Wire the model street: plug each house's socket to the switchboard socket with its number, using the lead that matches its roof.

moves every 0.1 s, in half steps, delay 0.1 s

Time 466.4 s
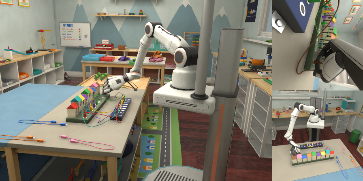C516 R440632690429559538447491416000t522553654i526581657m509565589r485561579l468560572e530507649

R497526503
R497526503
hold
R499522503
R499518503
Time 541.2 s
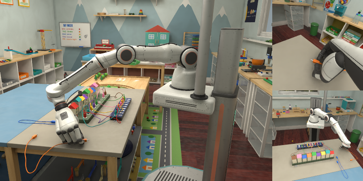C516 R437642511537592510528500404002t524550655i525583657m509562606r486557594l470556585e487536558

Rt500503500i501495500
Rt500500499i500498499
Rt501504497i501495496m500500497r499500497l500500498
Rt501508495i501492494m500499495r500500496l501500496
Rt501506497i501494496r500500496
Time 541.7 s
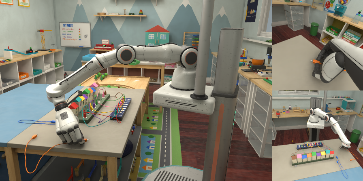C516 R437642511537592511528500404000t525551653i526580656m509562603r486557592l470556583e487536558

Rt500504499i500496499m500500495r500500496l501501496
R502496504500498500500m500500495r500500496l501501496
R505474506499496503500r500500496
R510446513497492508500i501496498m500500496r500501496l500501497
R519424522494490511500t501504499i501495498m500500496r500501496l500501497
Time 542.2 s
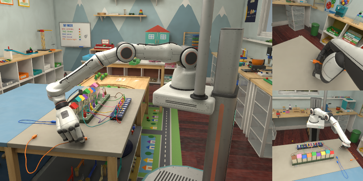C516 R438637512534593511531500405000t524551654i526580657m510561596r486557586l470557577e488527558

R528418534495486513500t501505498i501494497m500500496r499501496l500501497
R535414544493484514500t501507498i501493497m500500496r499501496l500501497
R541416554491482515500t501508497i501492496m500501497
R547422567492480517500t502509496i502491495r500502498l500501498
R554426581490476517500t502510496i502490495m500502498
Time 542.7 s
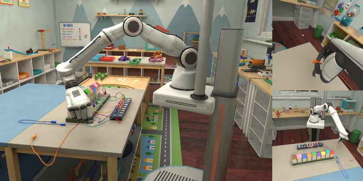C516 R447615524517598508545500411000t524551654i526580656m510562591r486558581l469559573e499494564

R558434590486474517500t502511496i502489495r500502499
R557444599484472518500r499502499
R555454605484472518500
R554466612481470517500
R551478615479470516500
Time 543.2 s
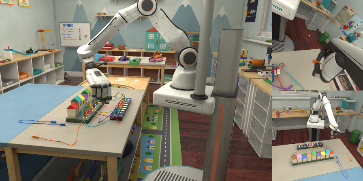C516 R463600552495600492569498427000t524551654i526580657m510564589r485561580l469559572e517472578

R549488620479468516500
R546498622477468517500
R540510624473466514500
R533520628471464513500
R526532627470462511500
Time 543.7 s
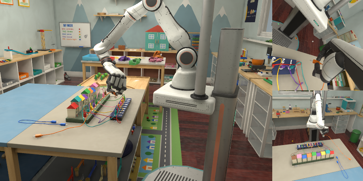C516 R473599580486593466586495450000t524551654i526580657m510564589r485561580l469559572e523469594

R520544624467460510500
R514554614466460508500
R507560604466458506500
R499566586464460503500
R493570569466462502500
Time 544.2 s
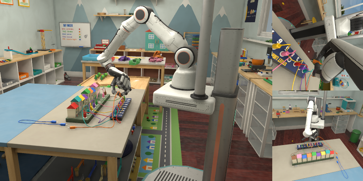C516 R478611606498574433599491487000t524551654i526580657m510564589r485561580l469559572e509491615

R492568547471466500500
R493558529477472497500
R495546513484480498500
R495532504491486500500
R496516502
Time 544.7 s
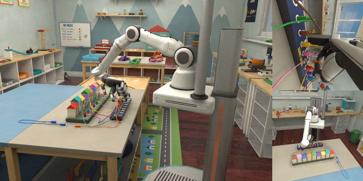C516 R478623612516558420599490513000t524551654i526580657m510564589r485561580l469559572e499514620

R497508503500498500500
Rt501507497i501493496r500501499
Rt501504498i501495497
hold
hold
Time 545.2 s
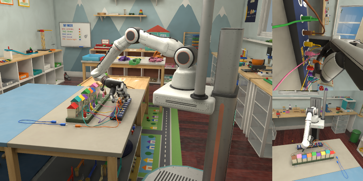C516 R478624612517558421599490514000t525551654i526580657m510564589r486561579l469559572e499515620

hold
R497504503
hold
hold
R490502502
R483502501
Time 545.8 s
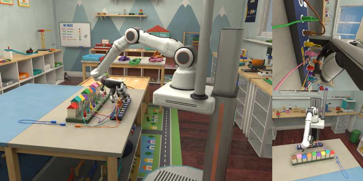C516 R477624612517558421599490514000t525550654i526580657m510564589r486561579l469559572e499516620

R485506500
R492512501
R495514502
R498514501
R509510500
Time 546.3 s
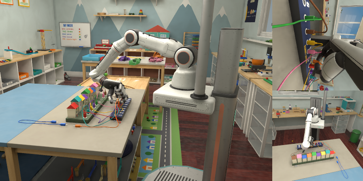C516 R475626612517558421599490514000t525550654i526580657m510564589r486561579l469559572e497519620

R515504500
R518500501
R518500501
R518502501
R520502500
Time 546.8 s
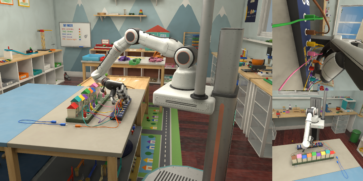C516 R480627611517558421599490514000t525550654i526580657m510564589r486561579l469559572e499515621

R520502500
R516502502
R502502504
R486502504
R477502503
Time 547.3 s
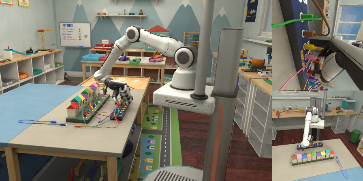C516 R482627611517558421599490514000t525550654i526580657m510564589r486561579l469559572e499514621

R478502505
R480502504
R485500505
R484500503
R485500505
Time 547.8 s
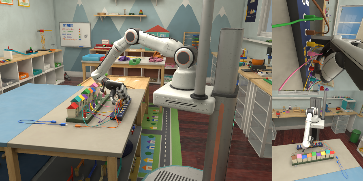C516 R478626612517558421599490514000t525550654i526580657m510564589r486561579l469559572e498517620

R489502505
hold
hold
hold
R504504500503508501500
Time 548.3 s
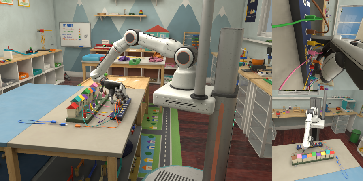C516 R476626612517558421599490514000t525550654i526580657m510564589r486561579l469559572e498518620

R510506498506514499500
R514504496510522498500t500506498
R514504496514528496500i501493497
R515502495514532498500i501494497
R515500495514532498500t501507498
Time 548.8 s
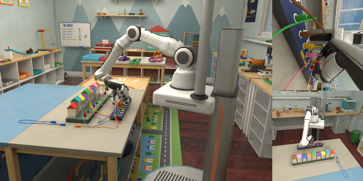C516 R479628610499567426599488488000t524551654i526580657m510564589r486561579l469559572e503509623

R515500495516534497500t501508497i501492496
R514502496515534495500t502509497i502491496
R514502498514530496500t502510496i502490495
R513500499512526497500t502511495i502489494
R510494498510520498500
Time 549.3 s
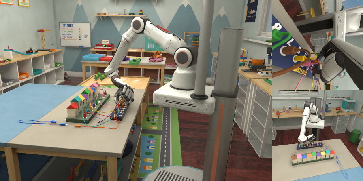C516 R482628609482576438591489461000t524551654i526580657m510564589r486561579l469559572e510497624

R506488499506514499500
R501482502
R495480504499502498500t501507497i501492496
R488482503499500498500t501504498i501495497
R484484503
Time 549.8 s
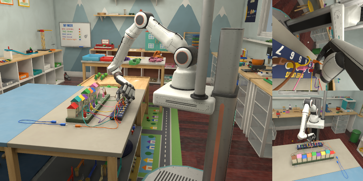C516 R481623609479579442588490454000t524551654i526580657m510564589r486561579l469559572e513492623

R480488504
R476494506498498501500i501495498
R476498506494490501500
R477500508490482502500
R480504509487474501500t501506498
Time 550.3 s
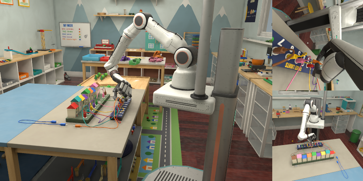C516 R476621610483576438592489461000t525550654i526580657m510564589r486561579l469559572e510495622

R483504510486470502500t501507498i501493497
R484506509484468503500t501508497i501492496
R486508508484466503500t501509496i502491495
R488510508484466503500t501510496i502490495
R492510508484468503500t501511495i502489494
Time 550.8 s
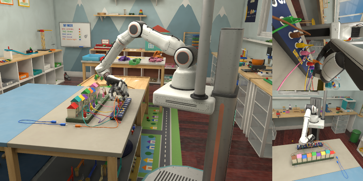C516 R473621611503566425599488493000t524551654i526580657m510564589r486561579l469559572e502509621

R497508508484470503500
R499508507486470504500
R498508505492482501500t502509496i502491495
Rt502508497i502492496
R499502503500500500500t501507497i501493496
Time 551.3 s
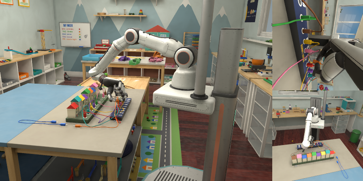C516 R474622612517558421599489513000t525551654i526580657m510564589r486561579l469559572e498516620

Rt501505498i501495497
hold
R503510501
R507516501
R509518500
